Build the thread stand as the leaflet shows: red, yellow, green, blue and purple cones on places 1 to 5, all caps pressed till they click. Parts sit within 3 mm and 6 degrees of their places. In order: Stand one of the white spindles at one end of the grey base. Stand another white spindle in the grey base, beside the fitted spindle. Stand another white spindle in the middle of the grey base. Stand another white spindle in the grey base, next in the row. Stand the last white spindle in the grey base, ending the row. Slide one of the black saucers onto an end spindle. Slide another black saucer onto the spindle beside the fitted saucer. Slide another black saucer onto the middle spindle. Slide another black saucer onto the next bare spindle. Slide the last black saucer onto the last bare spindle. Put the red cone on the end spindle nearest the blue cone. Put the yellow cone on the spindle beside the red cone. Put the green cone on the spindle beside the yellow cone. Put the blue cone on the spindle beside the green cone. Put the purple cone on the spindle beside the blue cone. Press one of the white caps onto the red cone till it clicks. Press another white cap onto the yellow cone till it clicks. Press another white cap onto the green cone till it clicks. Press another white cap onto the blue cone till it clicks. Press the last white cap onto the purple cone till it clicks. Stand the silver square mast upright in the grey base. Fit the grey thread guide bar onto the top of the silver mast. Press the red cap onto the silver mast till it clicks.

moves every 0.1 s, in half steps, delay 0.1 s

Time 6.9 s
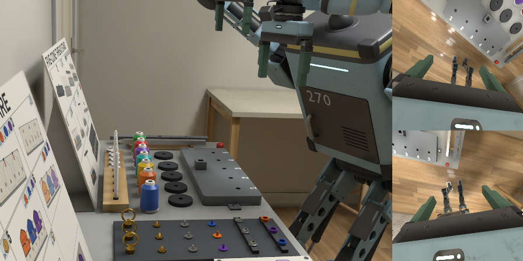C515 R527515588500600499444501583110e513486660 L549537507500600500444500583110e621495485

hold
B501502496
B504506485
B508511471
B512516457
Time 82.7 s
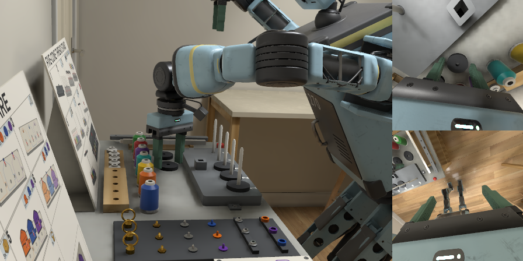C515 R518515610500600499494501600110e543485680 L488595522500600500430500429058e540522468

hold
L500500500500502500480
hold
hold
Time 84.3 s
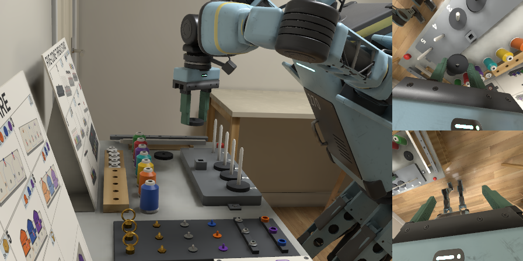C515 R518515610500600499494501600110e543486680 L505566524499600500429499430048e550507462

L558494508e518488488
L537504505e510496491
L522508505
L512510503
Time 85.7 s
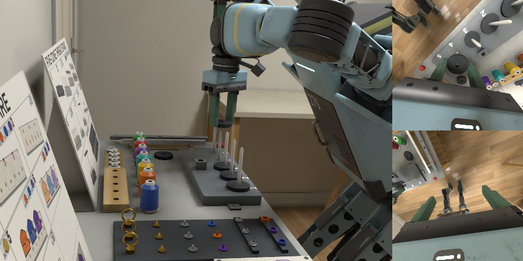C515 R518515610500600499494501600110e543486679 L519569527500600500429500430048e554507458

L500554500
L500564500e490520502
L500564500e489520504
L500550500
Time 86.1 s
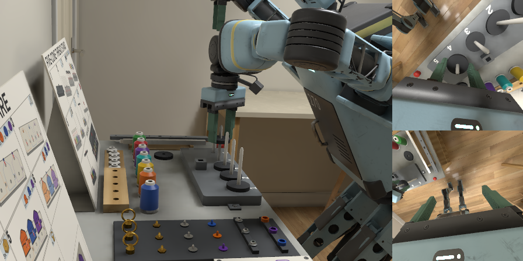C515 R518515610500600499494501600110e543486679 L519580527500600500429500430048e551511458

L500534500
L500522500
L500514500
L500508500
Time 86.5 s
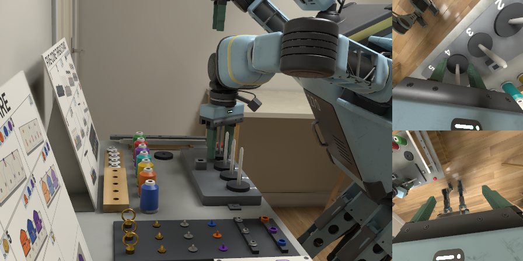C515 R518515610500600499494501600110e543486679 L519589527500600500429500430048e550515459

hold
L500500500
hold
L500500500500500500510
hold
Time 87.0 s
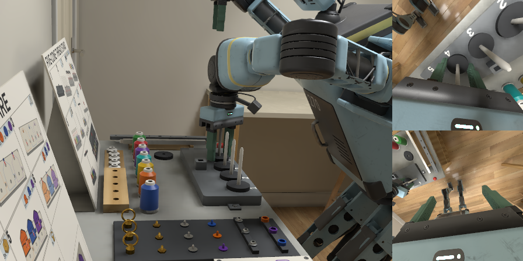C515 R518515610500600499494501600110e543486679 L519590527500600500429500430048e550516459

hold
hold
L500496500
L500478500
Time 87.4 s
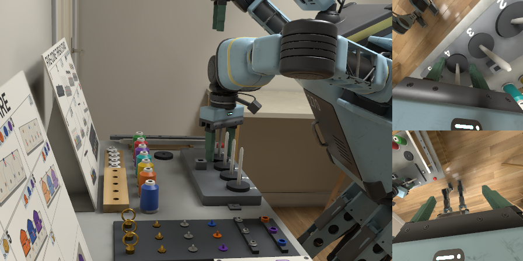C515 R518515610500600499494501600110e543486679 L519590527500600500429500430058e550516459

L495456502
L486432507
L475416513
L467412516e496454524
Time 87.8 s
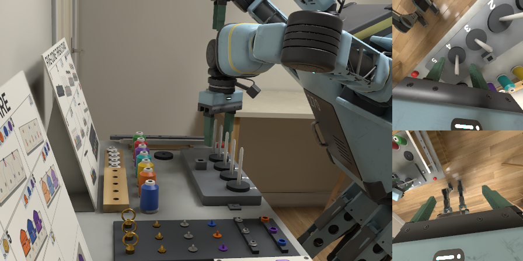C515 R518515610500600499494501600110e543486679 L517578528500600500429500430058e551512459

L460422517e489462530
L442462527e470484544
L426508535e453506556
L418534538e450518559
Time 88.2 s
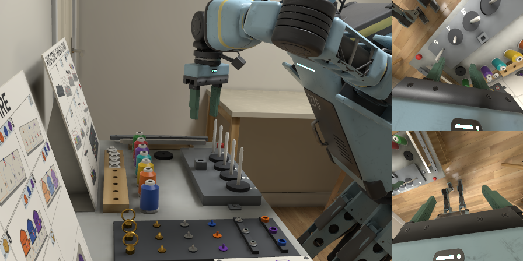C515 R518515610500600499494501600110e543486679 L506566533500600500429500430058e547505466

L420544537500498500500e453526558
L431544533e459528554
L440540526e469524545
L457530518
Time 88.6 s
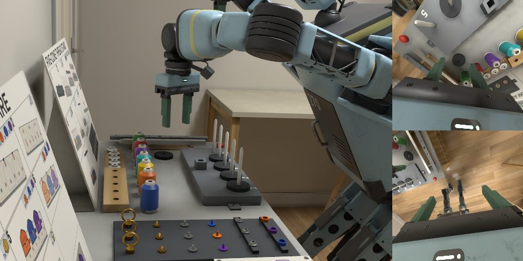C515 R518515610500600499494501600110e543486679 L490574540501600500429501429058e537510479

L475522513
L486516507
L492510503
L497506501
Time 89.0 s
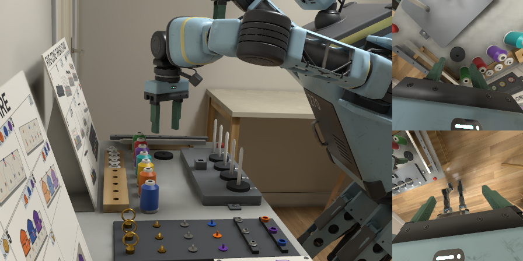C515 R518515610500600499494501600110e543486679 L485579543501600500429500429058e533513484

hold
hold
L500500500
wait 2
L500520500
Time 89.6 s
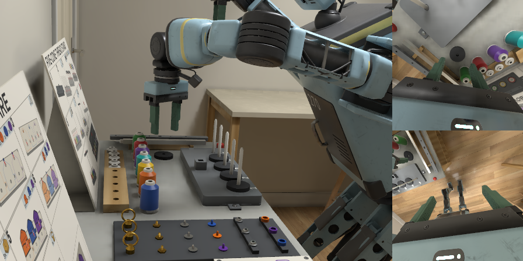C515 R518515610500600499494501600110e543486679 L484579543500600500429500429058e533513484

L500544500
L500558500
L500558500
L500546500
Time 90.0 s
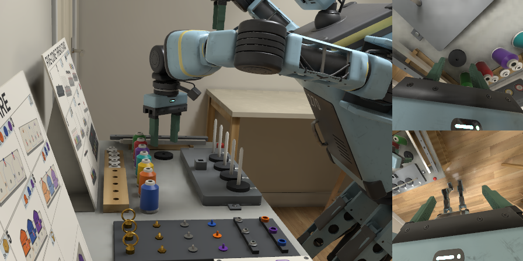C515 R518515610500600499494501600110e543486679 L484589543501600500430500429058e532517485

L500530500
L500518500
L500514500
hold
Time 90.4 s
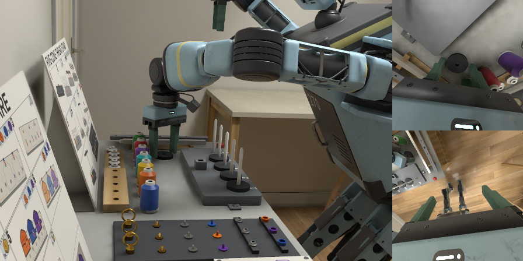C515 R518515610500600499494501600110e543486679 L484595543500600500429500429058e531521485

L500502500
L500500500502500501480
hold
hold
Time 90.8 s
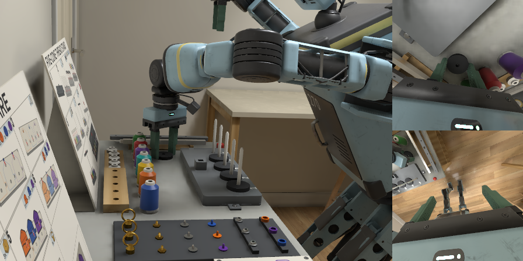C515 R518515610500600499494501600110e543486679 L484596543500600500430500429048e531522485

hold
L500496500
L500476500
L502450501
L504424500e510456498
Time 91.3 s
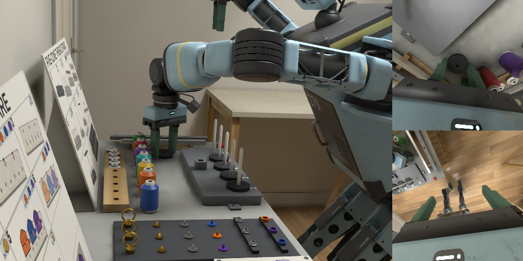C515 R518515610500600499494501600110e543486679 L484594543500600501429501429047e532521484

L511408500
L536412498
L563426497498500499500
L580438496
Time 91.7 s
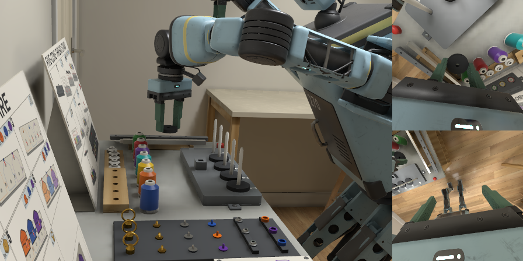C515 R518515610500600499494501600110e543486679 L488576543500600501429500429047e535511482

L587448497
L587464497e532468468
L580478498
L560494498
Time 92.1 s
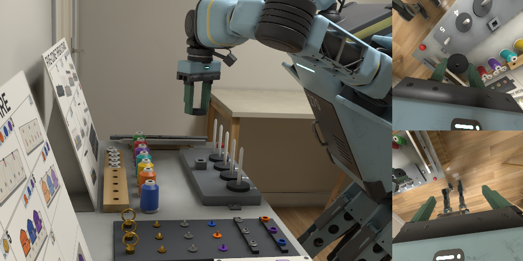C515 R518515610500600499494501600110e543486679 L506564542499600500429500429047e542503474

L539506500
L522508501
L511508500
L504506500
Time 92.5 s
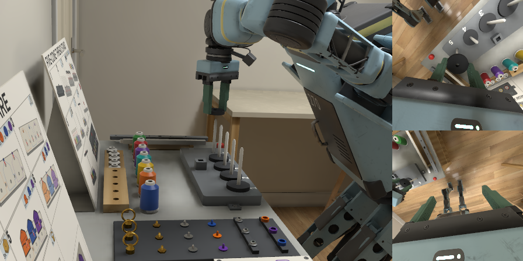C515 R518515610500600499494501600110e543486679 L516564542500600500429500429047e545502471

hold
hold
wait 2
L500512500
L502524501
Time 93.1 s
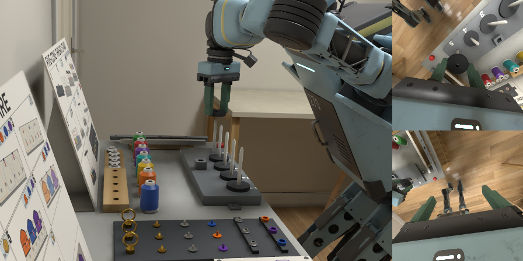C515 R518515610500600499494501600110e543486679 L517565542500600500429500429047e545502471

L502528501
L500528500
L500540500
L500554500e490520502
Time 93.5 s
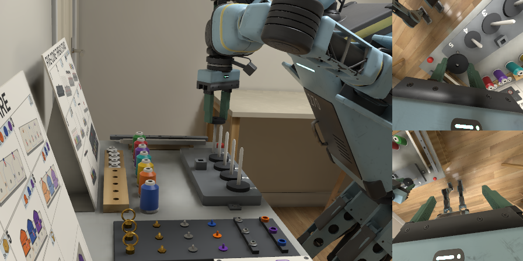C515 R518515610500600499494501600110e543486679 L517570542500600500429500429047e543505471

L500564500e489520504
L500564500e488528501
L500552500e489524504
L500534500e493518501
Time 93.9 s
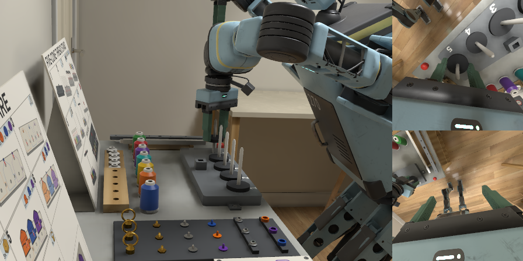C515 R518515610500600499494501600110e543486679 L517584542500600500429500429047e541510472

L500520500e496514498
L500514500e497508501
L500508500
hold
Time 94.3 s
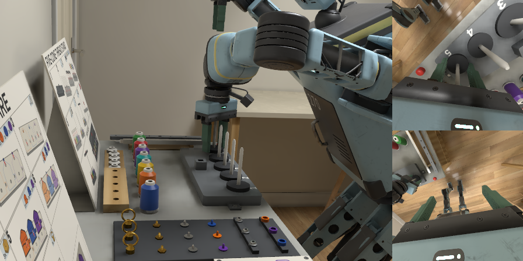C515 R518515610500600499494501600110e543486679 L517589542500600500429500429047e540514472

hold
hold
L500500500500500500511
hold
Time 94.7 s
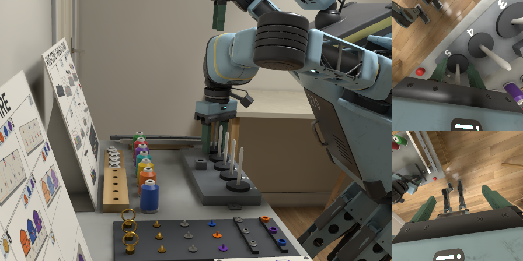C515 R518515610500600499494501600110e543486679 L517589542500600500429500429047e540513472

hold
hold
L498486499
L498462499
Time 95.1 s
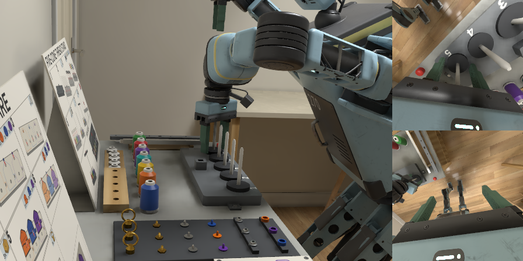C515 R518515610500600499494501600110e543486679 L517589542500600500429500429058e540513472

L492436499
L482412496
L468408493e514460502
L452420490e509464508
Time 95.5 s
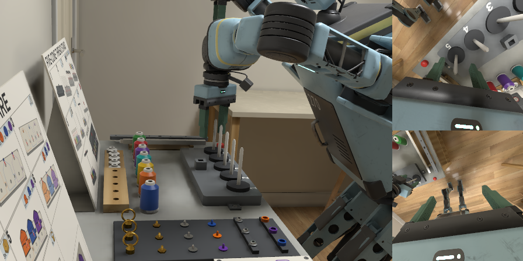C515 R518515610500600499494501600110e543486679 L515576542500600500429500429058e542508471

L433452488500502500490
L413494484
L402524479
L399532477
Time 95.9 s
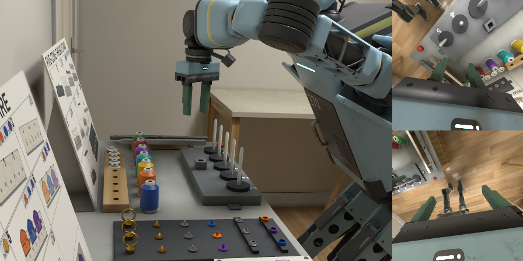C515 R518515610500600499494501600110e543486679 L500566539500600500429500430048e541505474

L402534479
L408532481
L424526484
L448518488e483514528
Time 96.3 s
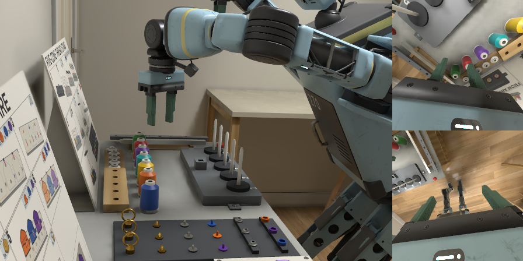C515 R518515610500600499494501600110e543486679 L479572534501600500429501430048e535512481

L468512493e488504521
L480508496
L489504500
hold
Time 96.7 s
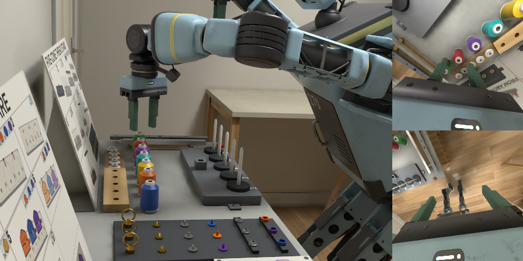C515 R518515610500600499494501600110e543485679 L471575532500600500429500430048e532515486

L498500499
hold
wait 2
L500520500
L499538497
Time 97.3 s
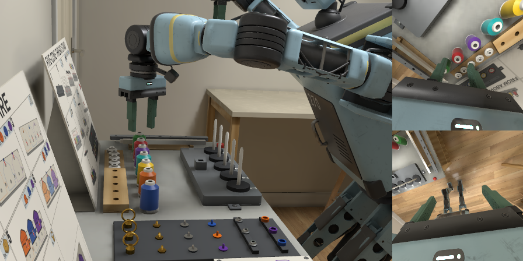C515 R518515610500600499494501600110e543485680 L470575532500600500429500430048e532515486

L499550497
L500548500
L500540500
L500524500
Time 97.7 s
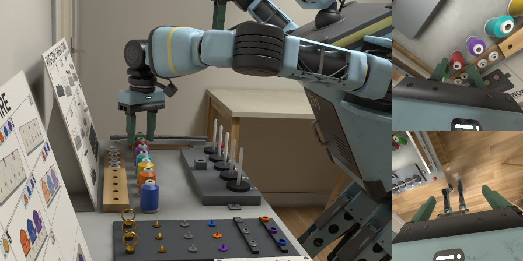C515 R518515610500600499494501600110e543485680 L470585531500600500429500430048e531520486

L500516500
L500510500
L500506500
hold
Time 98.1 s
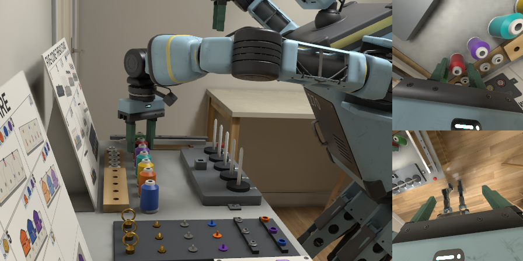C515 R518515610500600499494501600110e543485680 L470589531500600500429500430048e531522486

hold
L500500500500500500475
hold
hold
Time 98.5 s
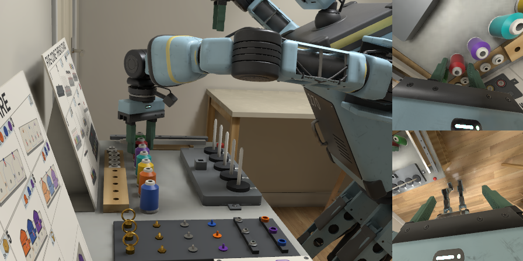C515 R518515610500600499494501600110e543485680 L470589531500600500429500430040e531522486

hold
L500486500
L500460500
L503432497
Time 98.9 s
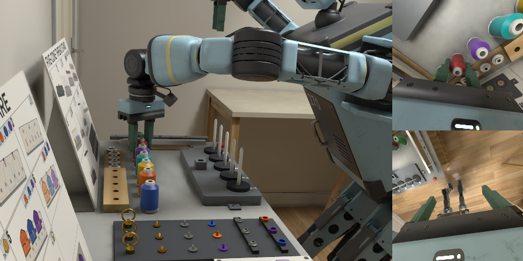C515 R518515610500600499494501600110e543485680 L470588531500600500429500430034e531521486

L510410491
L528414475
L554440452e540458439
L570464435
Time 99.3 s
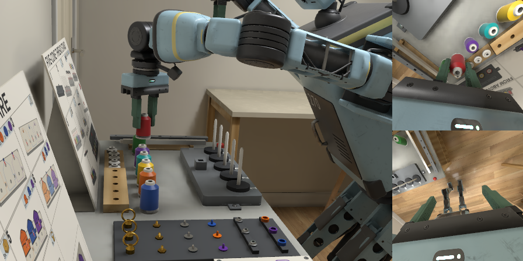C515 R518515610500600499494501600110e543485680 L473571529499600500429500430034e534513482

L578476427
L581480426
L581480426
L580480428
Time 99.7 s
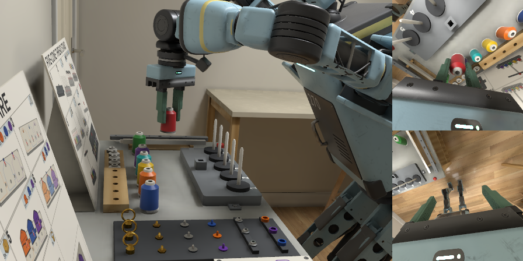C515 R518515610500600499494501600110e543485680 L490565514499600500429500430034e548509463

L580482428
L581482426
L581480426e587514442
L579482430e588516449
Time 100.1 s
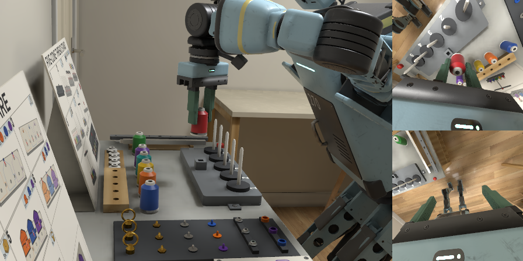C515 R518515610500600499494501600110e543485680 L507561498499600500429500430034e566511447

L576484433
L562492444
L542500459
L524506476
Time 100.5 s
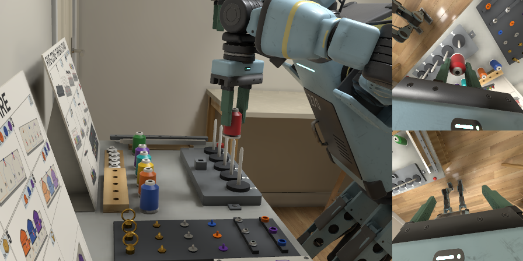C515 R518515610500600499494501600110e543486679 L524557484499600501429500430034e584516438

L514508489
L507508494
hold
hold
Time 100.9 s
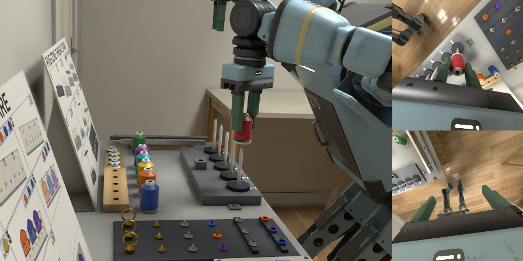C515 R518515610500600499494501600110e543486679 L527559481500600500429500430034e588519436

hold
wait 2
L499512502
L499522502
L500526500
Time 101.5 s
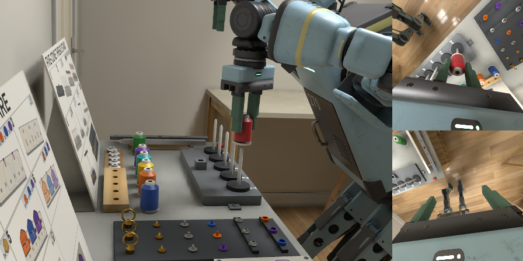C515 R518515610500600499494501600110e543486679 L527561481500600500429500430034e588520436

L502526501
L502538501501500503500
L500552500
L500560500500500500500
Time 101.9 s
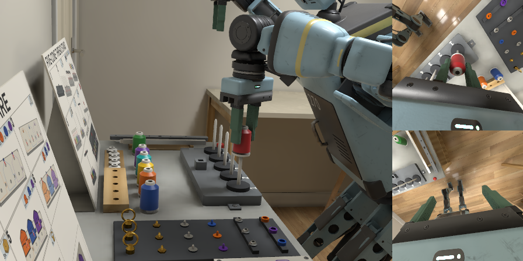C515 R518515610500600499494501600110e543486679 L527567481499600500429500430034e589522435

L500558500
L500546500
L500532500
L500520500
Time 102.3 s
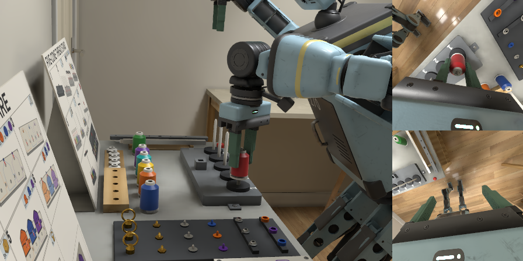C515 R518515610500600499494501600110e543486679 L527579481500600500429500430034e589525435

L500512500
L500506500
hold
hold
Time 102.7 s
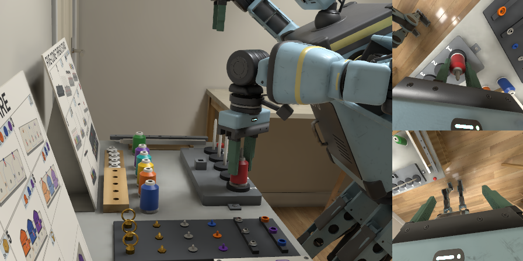C515 R518515610500600499494501600110e543486679 L527582481499600500429500430034e589526435

L500502500500500500514
hold
hold
hold
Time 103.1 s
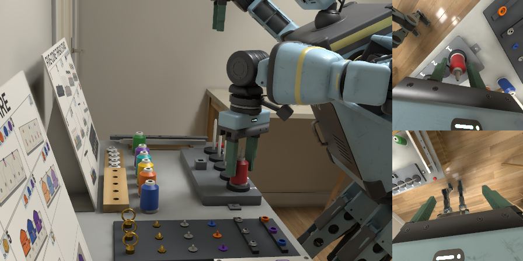C515 R518515610500600499494501600110e543486679 L527582481499600500429500430048e589526435

L500486500
L500464500e501484503
L490440502
L476420505
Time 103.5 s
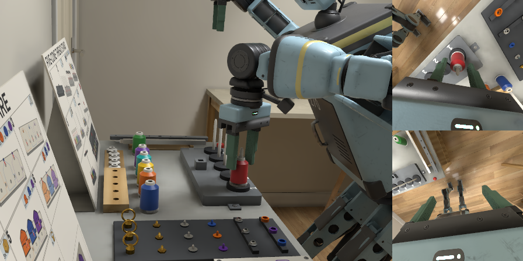C515 R518515610500600499494501600110e543486679 L527577481499600500429500430048e589525435

L452434510
L424472514
L405506517
L400520519e418476543
